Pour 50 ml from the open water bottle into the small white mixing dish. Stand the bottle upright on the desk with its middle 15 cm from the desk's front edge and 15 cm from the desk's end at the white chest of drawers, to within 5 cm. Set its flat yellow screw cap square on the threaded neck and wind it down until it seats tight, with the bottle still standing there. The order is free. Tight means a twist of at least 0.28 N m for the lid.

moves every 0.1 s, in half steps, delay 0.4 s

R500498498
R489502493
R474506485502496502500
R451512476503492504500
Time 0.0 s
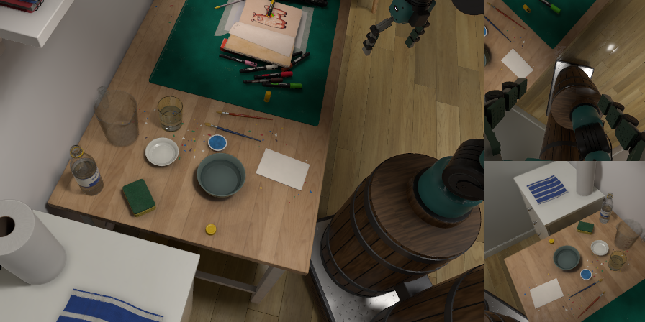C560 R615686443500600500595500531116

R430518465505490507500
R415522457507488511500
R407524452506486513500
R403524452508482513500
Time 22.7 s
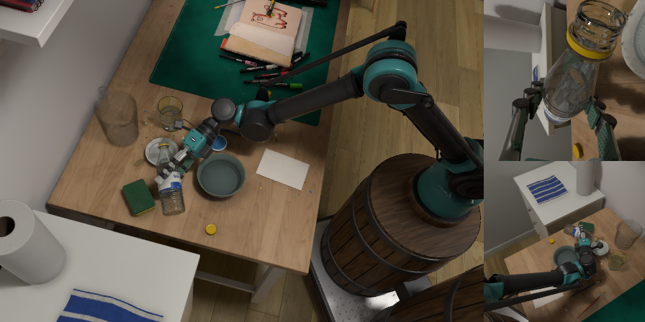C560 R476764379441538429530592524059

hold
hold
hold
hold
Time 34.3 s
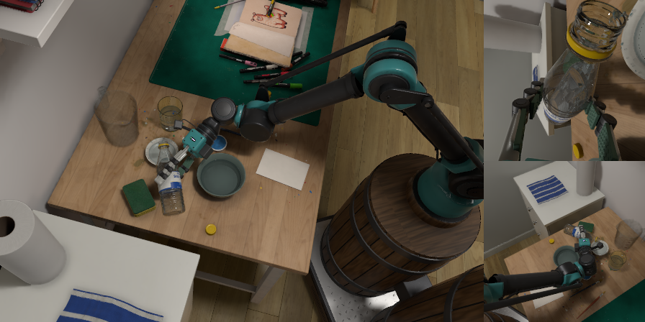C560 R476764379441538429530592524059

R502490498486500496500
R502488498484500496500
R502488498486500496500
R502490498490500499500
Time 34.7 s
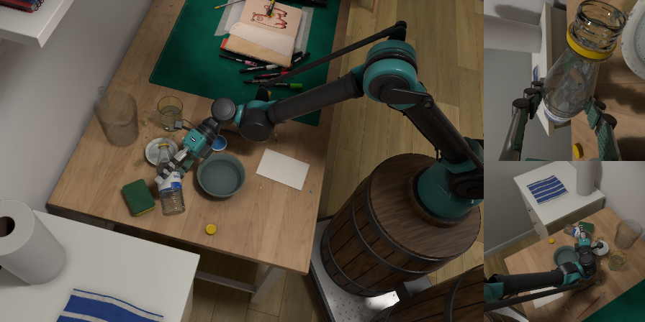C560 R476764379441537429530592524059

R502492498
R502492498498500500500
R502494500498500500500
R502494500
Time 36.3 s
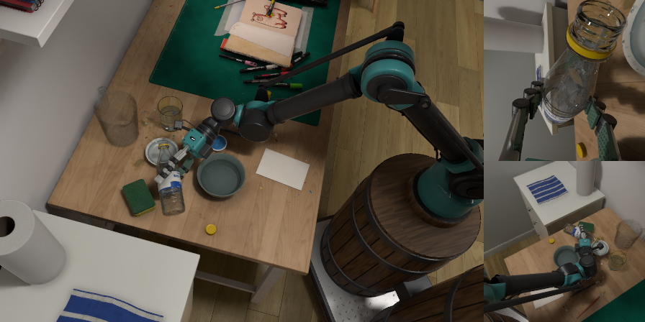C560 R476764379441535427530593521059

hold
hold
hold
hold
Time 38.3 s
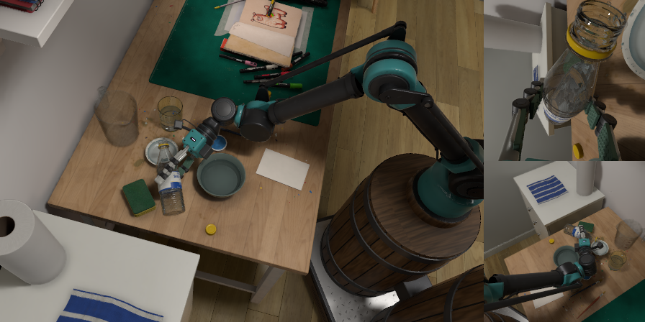C560 R476764379441537429529593524059

R516462498512500503500
R529446495520500504500
R539438493523498507500
R549438492529498510500
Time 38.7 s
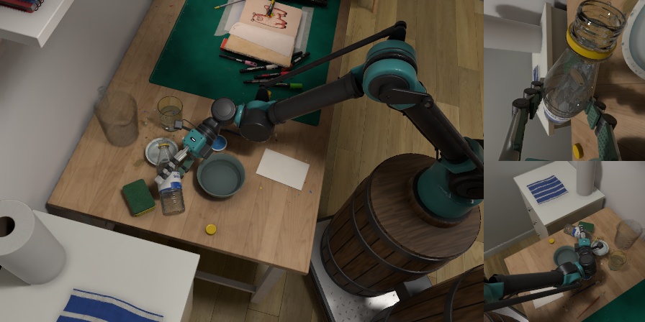C560 R476764379441538429529592525059

R557442493533496510500
R562448491533496510500
R562456489533496510500
R562464487533494510500
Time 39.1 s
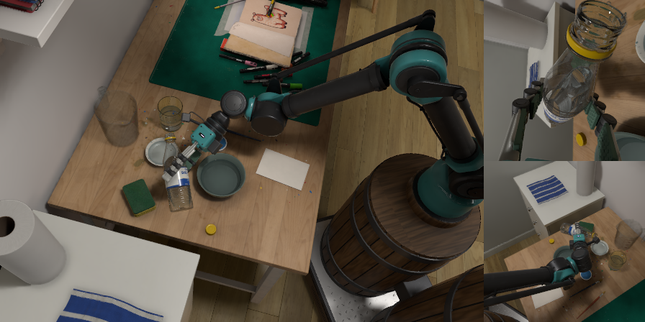C560 R483753378440546435525588540059

R564468490533494510500
R566472490531494510500
R566476490531494512500
R564482490533494512500
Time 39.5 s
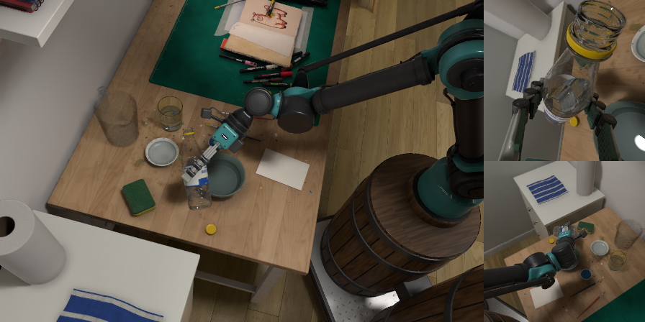C560 R496743376438558447518576563059

R564484490533494512500
R566486490533494512500
R566490490533494512500
R564494490531494514500
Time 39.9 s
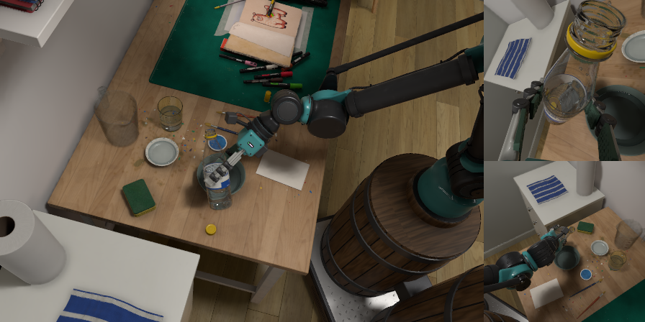C560 R509738373435565460509559580059

R564498490531494514500
R566504490533494514500
R566510490533494514500
R566522490531496514500
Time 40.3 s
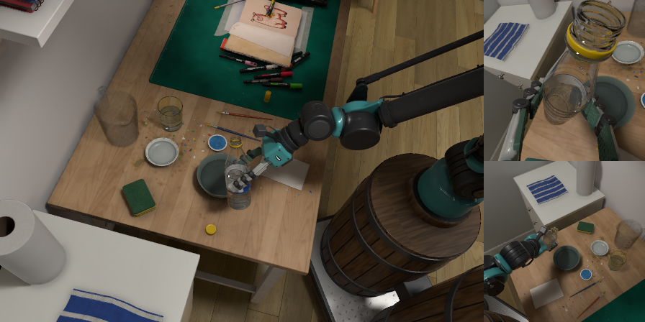C560 R523736371430567474501536593059

R564534490529496514500
R558552489517498508500
R548566490506498501500
R529562495
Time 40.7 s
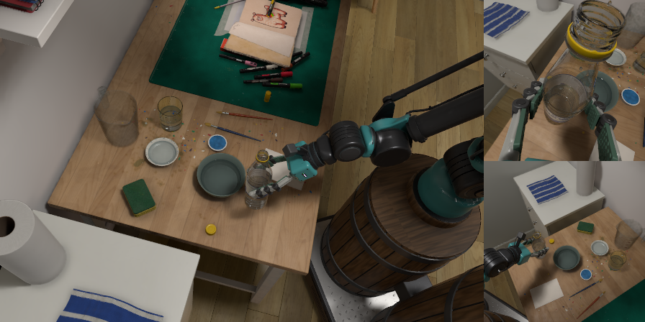C560 R537739368424564488494512599059

R514548498
R506534499
R504522499
hold
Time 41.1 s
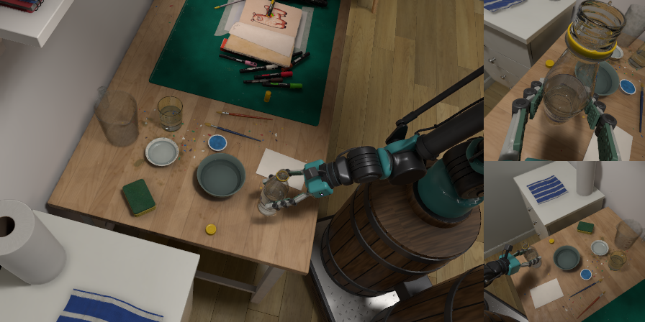C560 R548751366420560494492500600059

hold
hold
hold
R500498500500500500527
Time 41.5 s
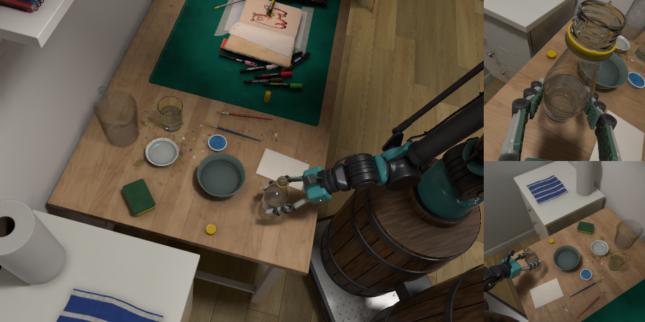C560 R549758366421561493492500600059

hold
hold
hold
hold
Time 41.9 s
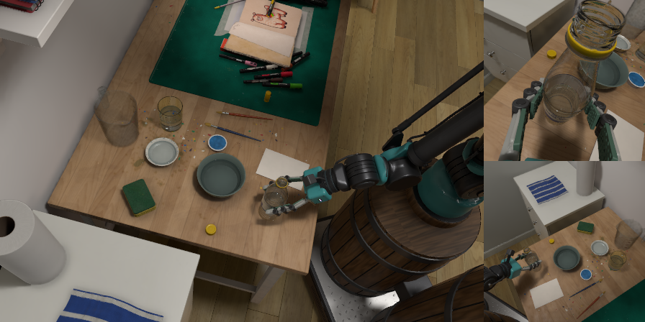C560 R550758366421561493492500600059

hold
hold
hold
hold
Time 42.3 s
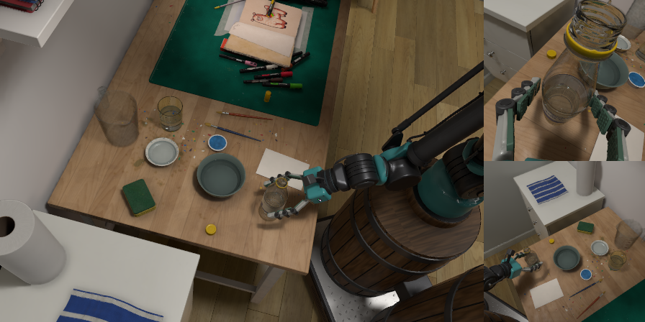C560 R549758366421561493492500600086

hold
R502500498
hold
R500498500
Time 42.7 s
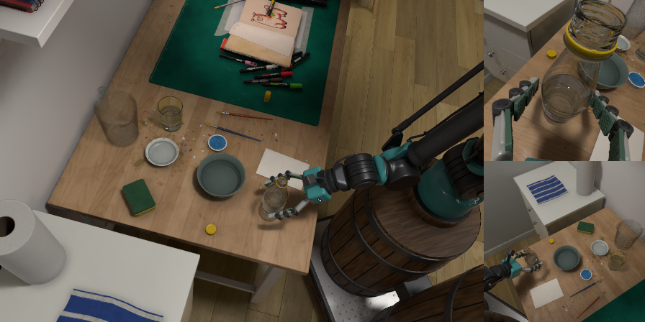C560 R549758366421561493492500600086

hold
hold
R502476500
R502452500
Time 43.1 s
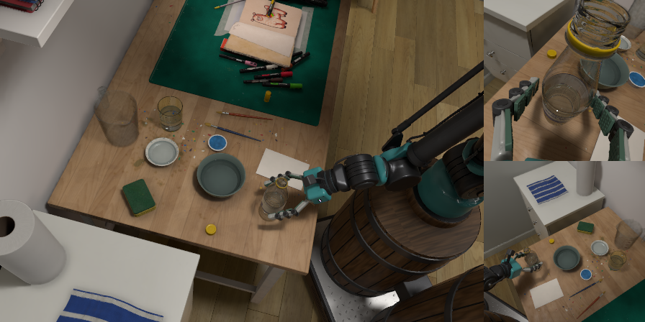C560 R549759366421561493492500600086

R504428499500500498500
R502410498501500494500
R502406500502500484500
R502410500503500476500
